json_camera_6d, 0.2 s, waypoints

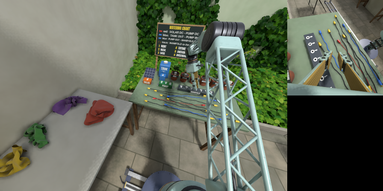R 532 -90 972, 29 91 30, -77 41 -49, 26. Base. Camera 782, 0 -69 -73
{"arm": {"position": [0.532, -0.090, 0.972], "rotation": [0.568, 0.083, -0.819, -0.769, 0.407, -0.492], "gripper": 0.026}, "base": [0.000, 0.000, 0.000]}

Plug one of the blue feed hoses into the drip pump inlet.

{"arm": {"position": [0.520, -0.090, 0.972], "rotation": [0.459, 0.116, -0.881, -0.863, 0.293, -0.411], "gripper": 0.026}, "base": [0.000, 0.000, 0.000]}
